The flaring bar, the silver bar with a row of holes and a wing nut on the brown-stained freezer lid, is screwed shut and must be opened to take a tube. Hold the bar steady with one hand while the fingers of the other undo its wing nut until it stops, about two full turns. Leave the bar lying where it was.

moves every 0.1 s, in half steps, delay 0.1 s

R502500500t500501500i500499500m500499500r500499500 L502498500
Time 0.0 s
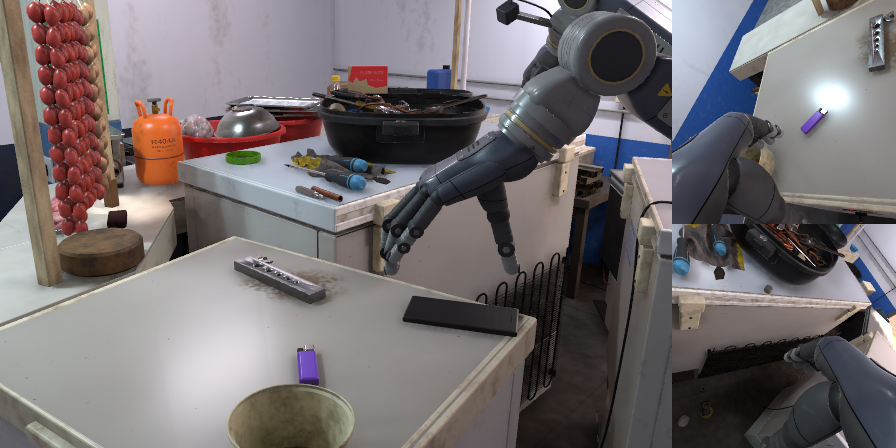C519 R578544504495600495500505600096t515488623i521606624m504606625r487607622l472604602e630535436 L528559397499600502599501487096t515512623i521394624m504394625r487393622l472396602e618552384

R490496497502494502500t500509501i500491501m500491500r500491500l500493504 L502488500500500502500
R472492492504484506500t500512501i500487501m500488500r500488500l500491505 L504470500500500506500
R449486485507472510500t500515501i500486501m500488500r500488500l501491504 L504448500501500512500
R427482477511460515500t500513500i500488500m500488500r500488500l501490504 L504428502501500516500
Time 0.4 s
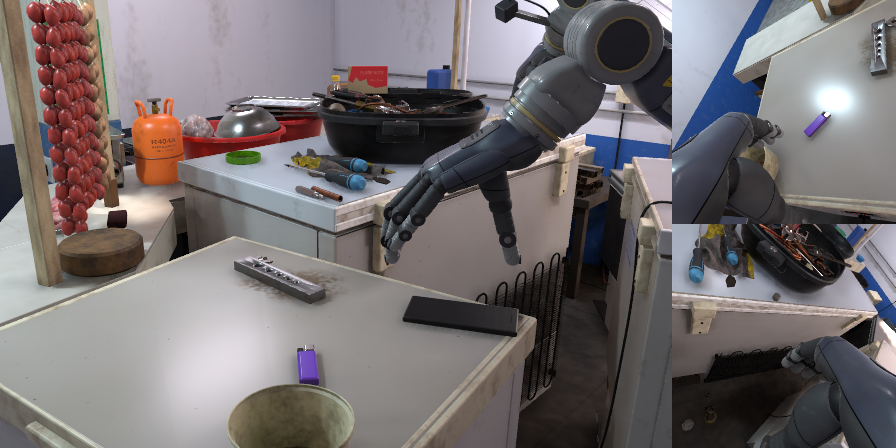C519 R572542502492600497488502599078t515500624i521592626m504595625r487595622l472596607e630536437 L528553397494600502599506487096t515512623i521394624m504394625r487393622l472396602e617552384

R418478473513454517500t500512500i500489500m500488500r500488500l500492502 L506418500501500518500
R416478473513452519500t500506500i500490500m500488500r500488500l500491502 L506416500501500520500
R413478474513452519500t500505500i500495500m500495500r500495500e489504509 L506416500503500520500
R411480474511450517500t500504500i500497500m500495500r500496500l500495500e481500509 L504414502503500520500
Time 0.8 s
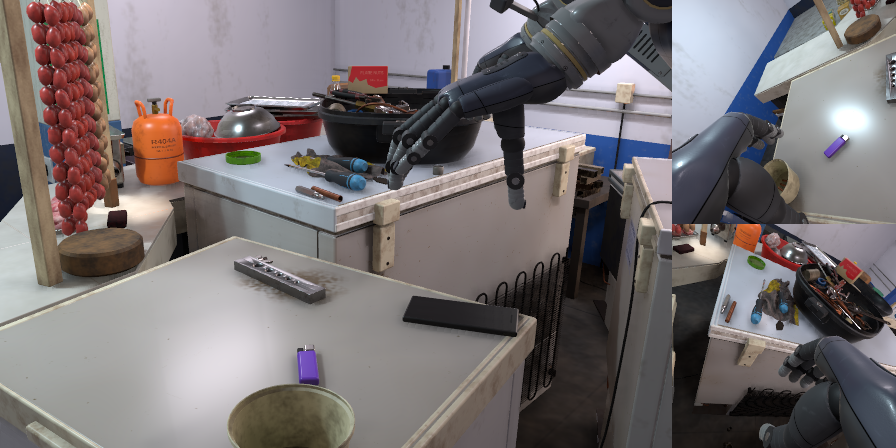C519 R552538496479598502455489588054t515511624i521580626m504581625r488581622l472585610e629538439 L529535397479598503597521487096t515512623i521394624m504394625r487393622l472396602e613550384

R409482474511450515500l500496500e473500512 L504422500501500516500
R407484474513450513500i500497500m500499500e467498516 L504434500501500514500
R407488474511450511500t501511499i500493499m500497499e459494515 L504448502501500512500
R406490472512448507500t500504500i500498500m500498500 L504460502499500510500
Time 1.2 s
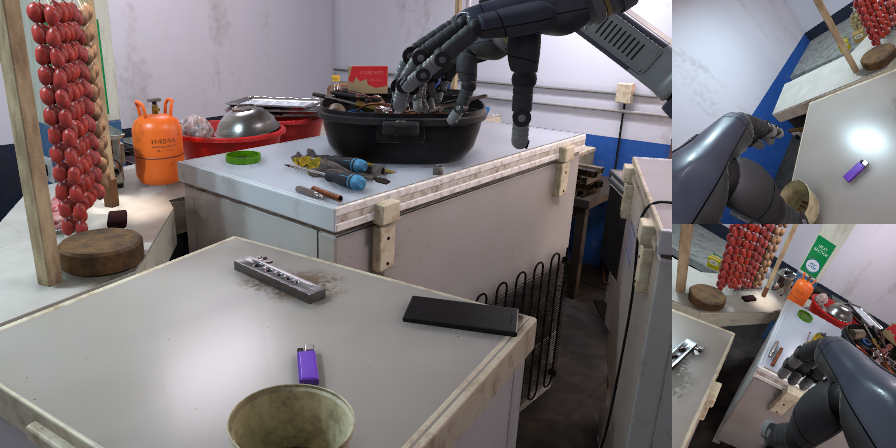C519 R531535490471596501427477564046t515516624i521576625m504579625r488579622l472581609e621537442 L528520397468595504594532488096t515512623i521394624m504394625r487393622l472396602e608546385

R405492474514448505500t500499500i500502500m500499500 L504476500
R403494474514450503500m500501500 L502490500500500502500
R403496474512450499500m500501500
R405498474512448497500e428460530
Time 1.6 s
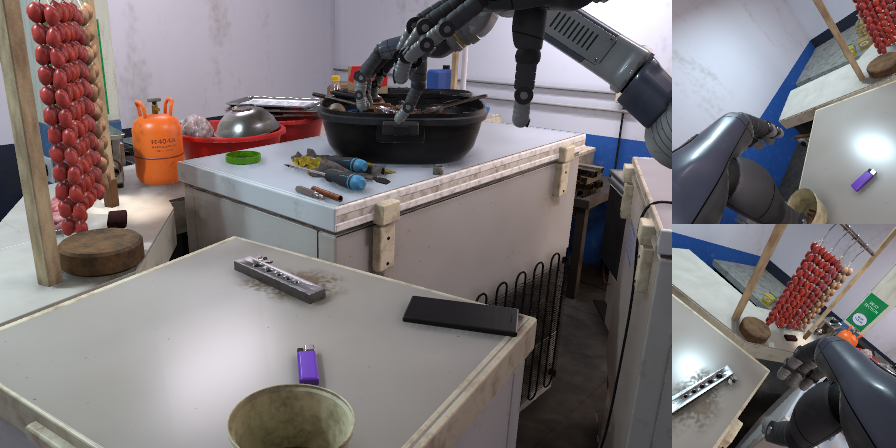C519 R510534484471596499408473530047t515516624i521578625m504578625r488579622l472581610e608532447 L528517397466594504593534488096t515512623i521394624m504394625r487393622l472396602e607545385

R409498474512448495500
R411498474510450493500
R415496477509450489500
R419496479509452485500
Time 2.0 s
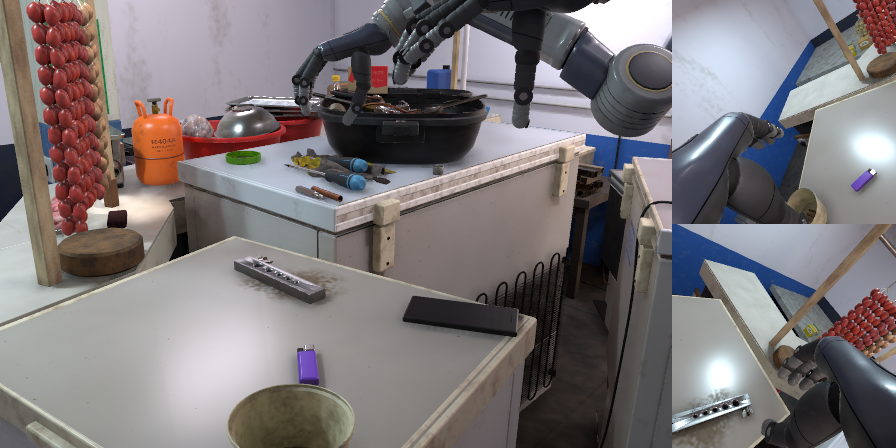C519 R490534478479598498403479491047t515516624i521578625m504578625r488579622l472581610e591520457 L528518397466594504593534488096t515512623i521394624m504394625r487393622l472396602e607546385

R431496482509456485500
R445496484507462484500
R459496489505470486500
R470494492503478490500
